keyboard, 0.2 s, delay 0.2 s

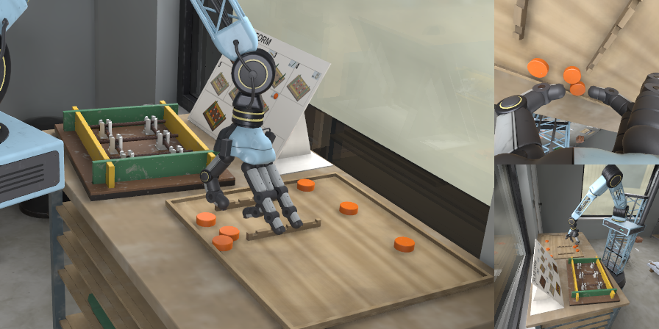R 21 693 1408, -7 99 -14, 80 -3 -60, 38, tips 0 -31 158, 30 122 159, 0 30 160, -30 123 159. Camera 1556, 2 39 92, 100 -6 0

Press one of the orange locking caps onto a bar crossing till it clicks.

> a1 f5 i2 l1 z10 thumb 0 1 -1
